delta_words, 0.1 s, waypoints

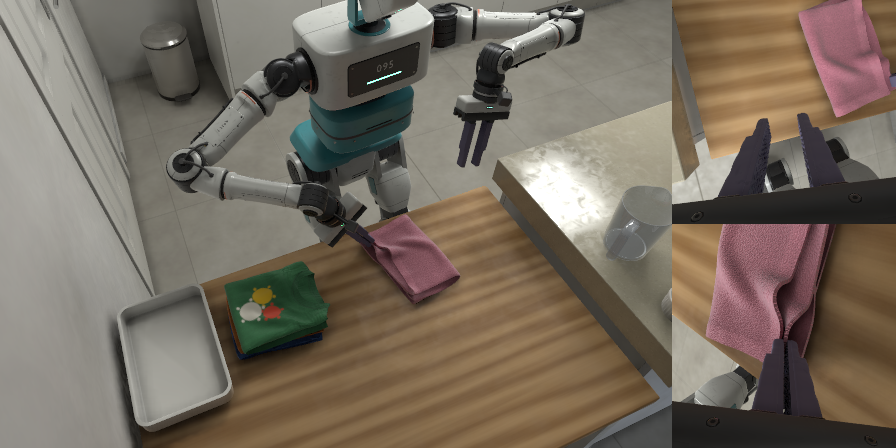R 60 1113 844, 50 84 19, -67 52 -53, 3. L 318 960 975, -12 94 -31, -93 -22 -30, 31. Base. Camera 1952, -2 78 63, 100 2 0

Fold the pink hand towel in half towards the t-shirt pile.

R left 1 down 8 tipaway 3 cw 1 tipright 6 close 3 L right 0 tipaway 0 close 1 B501500500
